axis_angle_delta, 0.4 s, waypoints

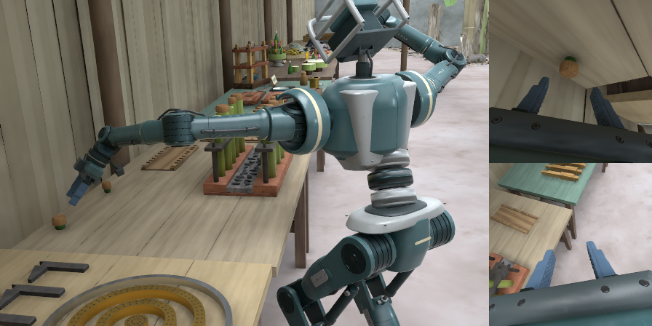R 483 -427 1138, 70 -20 -68, -21 -98 6, 50. L 449 749 831, 9 63 -77, -99 15 1, 66. Base. Camera -1023 1050 1350, 81 -50 -30, -53 -84 -5

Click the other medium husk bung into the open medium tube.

right position: 0.0 0.0 0.0
left position: 1.0 4.3 -2.9; rotation: 0.69 -0.20 -0.69 7.6
base: 0.0 0.0 0.0
